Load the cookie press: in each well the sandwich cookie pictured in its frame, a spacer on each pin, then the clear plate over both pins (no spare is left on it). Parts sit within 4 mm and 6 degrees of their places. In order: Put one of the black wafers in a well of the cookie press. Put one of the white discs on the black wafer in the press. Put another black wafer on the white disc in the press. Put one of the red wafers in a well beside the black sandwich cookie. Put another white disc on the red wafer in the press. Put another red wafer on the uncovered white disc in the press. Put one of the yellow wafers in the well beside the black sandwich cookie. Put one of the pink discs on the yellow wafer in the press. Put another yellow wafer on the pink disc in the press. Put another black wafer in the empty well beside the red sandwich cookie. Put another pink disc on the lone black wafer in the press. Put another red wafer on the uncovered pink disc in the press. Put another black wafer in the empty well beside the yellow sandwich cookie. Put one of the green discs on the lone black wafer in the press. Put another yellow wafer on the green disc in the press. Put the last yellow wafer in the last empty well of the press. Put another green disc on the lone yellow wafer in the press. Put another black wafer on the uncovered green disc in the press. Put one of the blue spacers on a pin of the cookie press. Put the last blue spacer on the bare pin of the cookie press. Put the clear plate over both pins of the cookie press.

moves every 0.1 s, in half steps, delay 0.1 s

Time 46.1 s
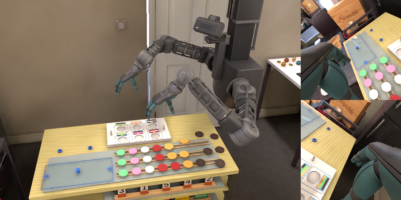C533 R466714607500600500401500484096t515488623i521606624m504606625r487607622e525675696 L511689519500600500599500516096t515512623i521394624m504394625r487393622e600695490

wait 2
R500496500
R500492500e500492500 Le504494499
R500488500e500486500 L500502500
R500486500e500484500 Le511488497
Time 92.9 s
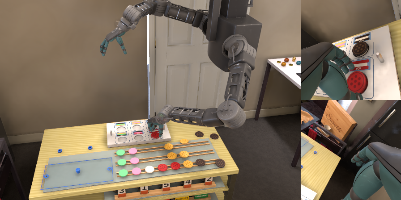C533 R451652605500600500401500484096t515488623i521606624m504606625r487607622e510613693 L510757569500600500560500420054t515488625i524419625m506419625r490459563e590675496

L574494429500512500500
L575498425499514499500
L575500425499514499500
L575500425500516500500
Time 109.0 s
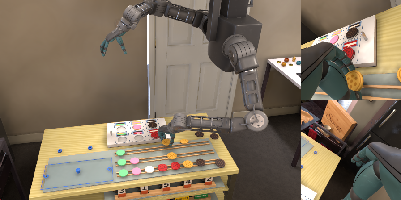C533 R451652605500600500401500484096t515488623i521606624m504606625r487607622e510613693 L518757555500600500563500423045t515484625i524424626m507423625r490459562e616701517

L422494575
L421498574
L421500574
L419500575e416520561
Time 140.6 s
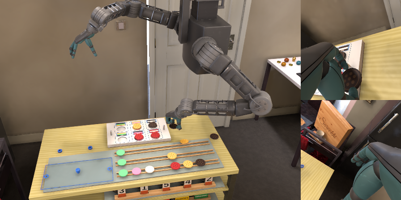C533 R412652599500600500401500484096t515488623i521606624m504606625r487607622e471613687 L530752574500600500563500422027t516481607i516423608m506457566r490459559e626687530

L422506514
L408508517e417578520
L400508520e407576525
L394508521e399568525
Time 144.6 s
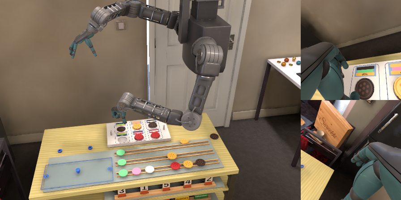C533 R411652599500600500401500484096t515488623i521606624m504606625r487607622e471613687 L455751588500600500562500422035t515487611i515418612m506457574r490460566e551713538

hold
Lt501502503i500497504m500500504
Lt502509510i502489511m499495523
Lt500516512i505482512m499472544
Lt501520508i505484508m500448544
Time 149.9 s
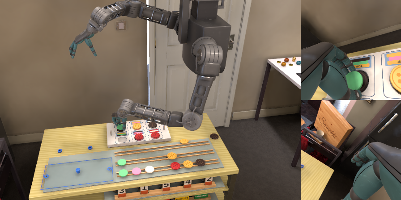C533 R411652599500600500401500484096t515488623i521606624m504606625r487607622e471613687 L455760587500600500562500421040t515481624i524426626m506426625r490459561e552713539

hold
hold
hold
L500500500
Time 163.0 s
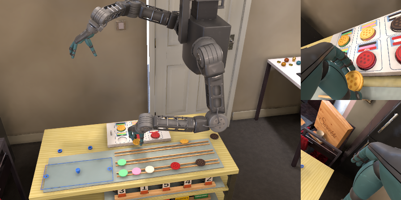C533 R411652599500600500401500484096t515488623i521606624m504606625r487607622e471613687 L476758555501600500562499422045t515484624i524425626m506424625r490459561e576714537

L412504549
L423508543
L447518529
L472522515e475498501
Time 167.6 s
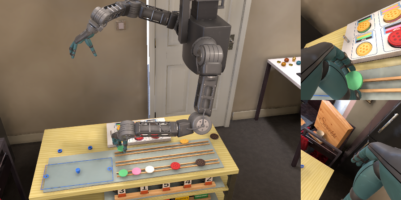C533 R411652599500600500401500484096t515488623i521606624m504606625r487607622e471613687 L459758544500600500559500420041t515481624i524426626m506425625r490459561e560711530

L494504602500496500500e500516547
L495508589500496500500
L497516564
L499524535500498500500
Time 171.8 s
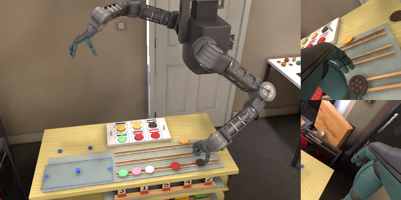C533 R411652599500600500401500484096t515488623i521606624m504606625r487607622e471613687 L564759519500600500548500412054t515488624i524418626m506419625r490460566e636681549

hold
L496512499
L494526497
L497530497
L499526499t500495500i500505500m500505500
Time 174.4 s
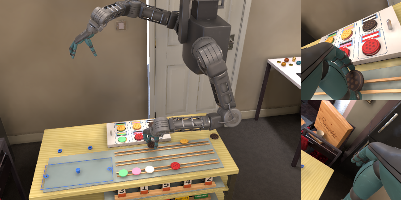C533 R411652599500600500401500484096t515488623i521606624m504606625r487607622e471613687 L498758547501600500557500418046t515484625i524423625m506423625r490459561e596711542

L401500546501496501500e413516489
L398500543499494501500e412510488
L399500542499494501500e409506499
L406504543e415500493
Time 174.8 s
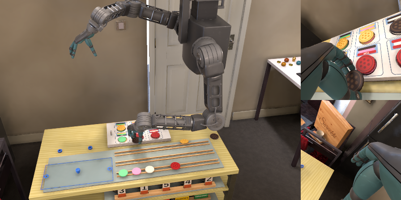C533 R411652598500600500401500484096t515488623i521606624m504606625r487607622e471613687 L474758557500600499561499420046t515484625i524423625m506423625r490459561e572716542

L419508536501496501500e426496493
L445518522
L471522516
L490518507
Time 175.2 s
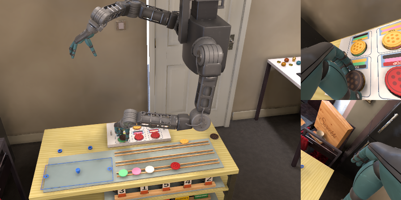C533 R411652599500600500401500484096t515488623i521606624m504606625r487607622e471613687 L459761564501600500562500422046t515484625i524423625m506423625r490459561e560715542

hold
hold
hold
L501498499
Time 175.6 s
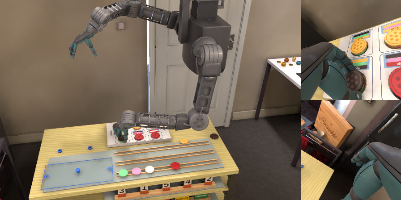C533 R411652599500600500401500484096t515488623i521606624m504606625r487607622e471613687 L458762564500600500562500422046t515484625i524423625m506423625r490459561e559715542

Lt500497500i500502500
L501500499t500499500i500501500m500501500
Lt500501500i500499500m500499500
Lt500503500i500496500m500496500
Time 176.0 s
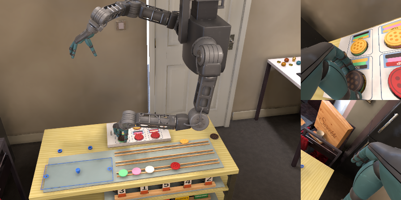C533 R411652599500600500401500484096t515488623i521606624m504606625r487607622e471613687 L458762564500600500562500422047t515485625i524423626m506423626r490459561e560715542

L499500499t500504500i500496500m500495500
L491490497500498500500t500503500i500496500
L479478493500496500500i500498500r500501502
L452478487500490500500r500501504e458488477
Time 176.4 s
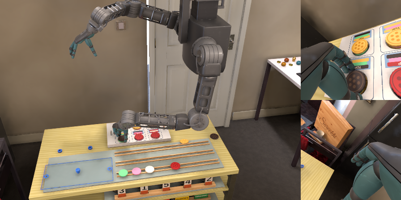C533 R411652599500600500401500484096t515488623i521606624m504606625r487607622e471613687 L456760563500600500563500423055t515488625i524419626m506418626r490459562e558715541

L426486479500486500500e437482476
L405492469499482501500
L398496471500478500500t500494500i500506500m500506500r500500502
L395498471500478500500t500488500i500512500m500512500r500500501e411464489
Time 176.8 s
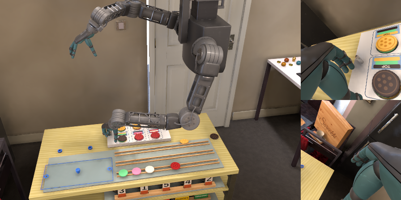C533 R411652599500600500401500484096t515488623i521606624m504606625r487607622e471613687 L441758559500600500571500430055t515488625i524419626m506418626r490460565e547712538

L395500468499478501500t500488500e409454482
L402502467499478501500t501495499i500502499m500502499r500500499e415450485
L415508476499480501500t500498500i500502500m500503500r500499500e422450497
L439516483499484501500t500498500i500503500m500503500e445464505
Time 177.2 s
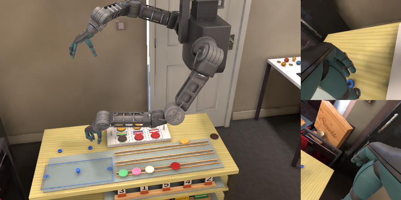C533 R411652599500600500401500484096t515488623i521606624m504606625r487607622e471613687 L420759552500600501581500442034t515477624i524428625m506428625r490460566e528703537

L466520489499488501500t500497500m500504500r500500498
L487516496i500501500r500501500
Lt500500499m500499500
Lt500501500m500499500
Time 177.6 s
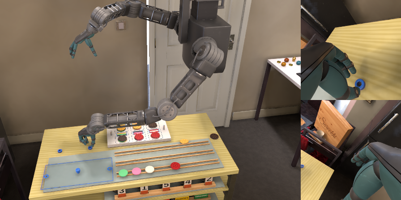C533 R411652599500600500401500484096t515488623i521606624m504606625r487607622e471613687 L413762550500600500585500448028t515475624i524431625m506432625r490460565e520697538

hold
L501502501
L503510503
L503520506
L503530506
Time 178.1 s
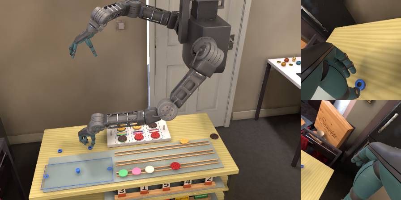C533 R411652599500600500401500484096t515488623i521606624m504606625r487607622e471613687 L413763551500600500585500448030t515476624i524431625m506431625r490460566e520698539

L500530503t500494500i500506500m500506500
L500520500t500488500i500512500m500512500
L500508500t500493500i500507500m500506500
Lt500495499i499502499m500501499r500499499
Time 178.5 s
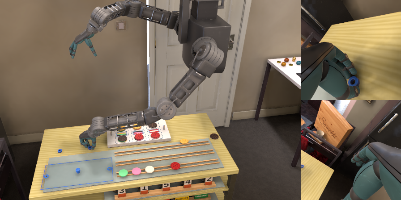C533 R411652599500600500401500484096t515488623i521606624m504606625r487607622e471613687 L413768551500600500585500448019t515471625i524438626m506437626r490460566e519697540

Lt501494498m500500498r500500497
Lt501495498i499500499
L500498500t500498499r500500497
L500484500
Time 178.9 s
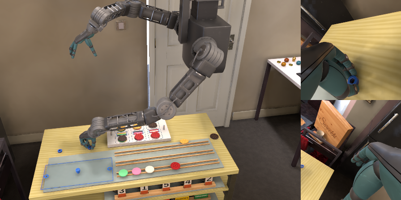C533 R411652599500600500401500484096t515488623i521606624m504606625r487607622e471613687 L413768551500600500585500448019t515470624i524436625m507435625r490460563e519697540

L503468500r500499498
L524456507e538520472
L553454514500502500500
L581466525501506499500
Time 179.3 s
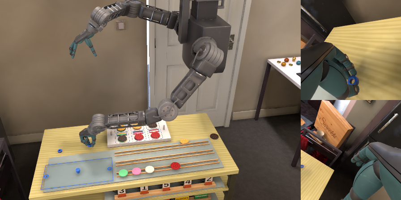C533 R411651599500600500401500484096t515488623i521606624m504606625r487607622e471613687 L416761552500600500585500448020t515470624i523436625m507436625r490459561e526701535

L595478533501508499500t500496499m500502500e590534461
L601488536501508499500i500502500r500499499
L604492533500508500500t500495499m500503499
L603494535501510501500
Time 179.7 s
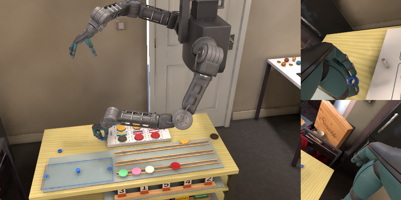C533 R411652599500600500401500484096t515488623i521606624m504606625r487607622e471613687 L437757559500600500582500443019t515470624i524436625m507436625r490459560e546708528

L603494535501512499500i500503499r500500499
L603492535501512499500
L603492535501510499500
L603494535501510499500
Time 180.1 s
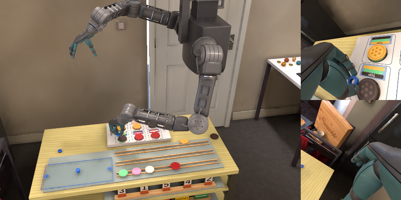C533 R411652599500600500401500484096t515488623i521606624m504606625r487607622e471613687 L459755566500600500577500437019t515470624i524437625m507436625r490458559e564709523

L601494533500512500500
L601494533500512500500e579488487
L603494535501512499500i500501500e579486490
L604494536501512499500t501496499m499502500
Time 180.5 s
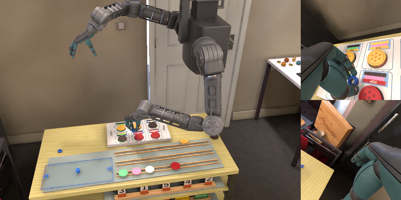C533 R411652599500600500401500484096t515488623i521606624m504606625r487607622e471613687 L480754574499600500572500431019t515470624i524437625m507436625r490458559e581707520

L604494533500510500500r500500501
L604494533499510499500
L603496535499510499500t500495499i499502499m500503499
L594496532500508500500t500496499
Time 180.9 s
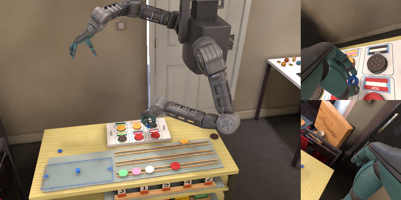C533 R411652599500600500401501484096t515488623i521606624m504606625r487607622e471613687 L502752581500600500567500425019t515470624i524437625m506436625r490458560e596701517

L584498528501508499500e561468497
L564504520501506499500i500502500
L540510513500504500500
L519508507
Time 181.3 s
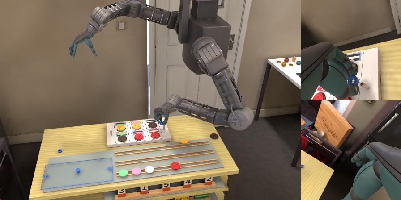C533 R411652599500600500401500484096t515488623i521606624m504606625r487607622e471613687 L518752586500600500563500422019t515470624i524437625m506436625r490458560e607695517

hold
hold
hold
L499508499
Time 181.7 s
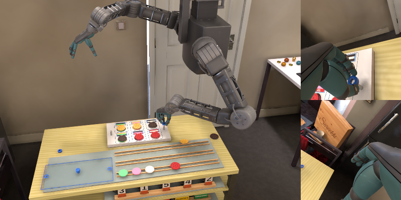C533 R411652599500600500401500484096t515488623i521606624m504606625r487607622e471613687 L520753587500600500563500422019t515470624i524437626m506436625r490458560e607695517

L499514499
L499518499
L500522500
L500524500
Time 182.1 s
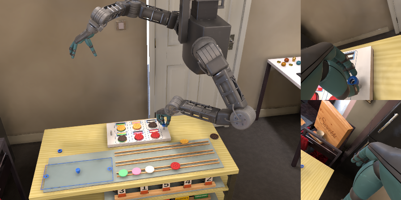C533 R411652599500600500401500484096t515488623i521606624m504606625r487607622e471613687 L519757586500600500563500422019t515470624i524437625m506436625r490458560e607695517

L500524500
L501522501
L501520501t500497500i500501500m500502500
L501514501t500499500m500501500
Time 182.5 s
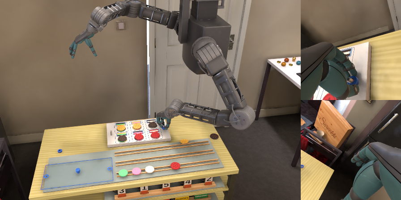C533 R411652599500600500401500484096t515488623i521606624m504606625r487607622e471613687 L519761586500600500563500422019t515470624i524437625m506436625r490458560e606696518

L500508500t500501500i500499500m500499500
Lt500503500i500496500m500496500
L500498500t500504500i500494500m500495500
L500482500i500494500
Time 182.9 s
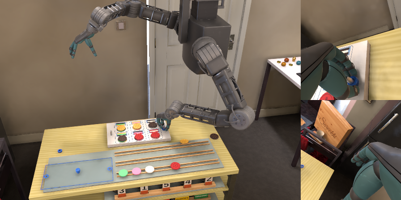C533 R411652599500600500401500484096t515488623i521606624m504606625r487607622e471613687 L519762586500600500563500422023t514473624i524435626m506434625r490458560e606696518

L500464500r500501503
L500450500r500501504
L500446500r500501505
L499462499
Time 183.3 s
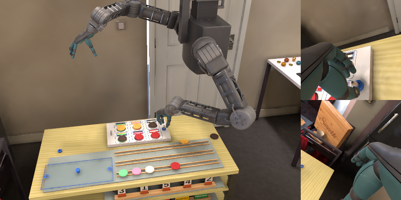C533 R411652599500600500401500484096t515488623i521606624m504606625r487607622e471613687 L520753587500600500563500422030t514475624i524430626m506431626r490459564e607694516

hold
hold
hold
B503500500
B515500500
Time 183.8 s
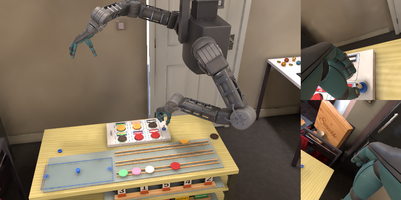C533 R411652599500600500401500484096t515488623i521606624m504606625r487607622e471613687 L519751586500600500563500422030t514475624i524430626m506431626r490460566e606694516

B532500500
B546500500
B554500500
B556500500
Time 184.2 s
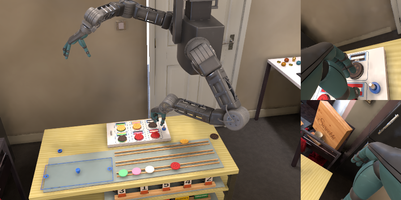C533 R397652596500600500401500484096t515488623i521606624m504606625r487607622e454613684 L505751584500600500563500422030t514475624i524430626m506431626r490460566e590694513

B551501500
B540501500
B524500500
hold
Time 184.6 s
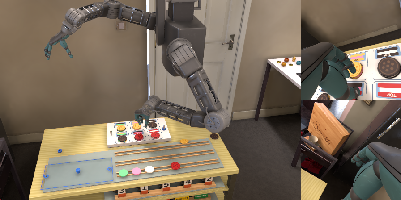C533 R379651593500600500401500484096t515488623i521606624m504606625r487607622e439613681 L487751581500600500563500422030t514475624i524430626m506431626r490460566e574694510

hold
hold
hold
hold
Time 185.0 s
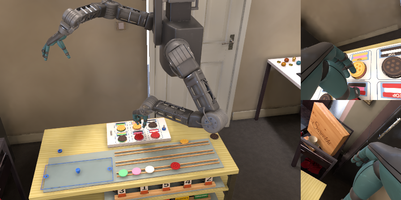C533 R378652593501600500401501484096t515488623i521606624m504606625r487607622e437613681 L486751581500600500563500422030t514475624i524430626m506431626r490460566e572694510

hold
E501500
E514502
E541506
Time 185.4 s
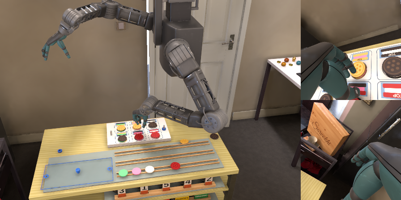C533 R377652593500600500401500484096t515488623i521606624m504606625r487607622e437613681 L485751581500600500563500422030t514475624i524430626m506431626r490460566e572694510

E576511
E606515
E621517
E617516
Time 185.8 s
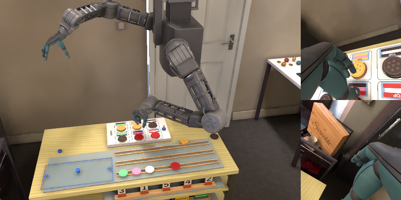C533 R377652593500600500401500484096t515488623i521606624m504606625r487607622e437613681 L485751581500600500563500422030t514475624i524430626m506431626r490460566e572694510

E595513
E560508
hold
hold
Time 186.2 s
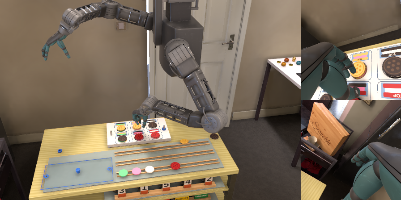C533 R377652593500600500401500484096t515488623i521606624m504606625r487607622e437613681 L485751581500600500563500422030t514475624i524430626m506431626r490460566e572694510

hold
hold
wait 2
L484500495
L463500489
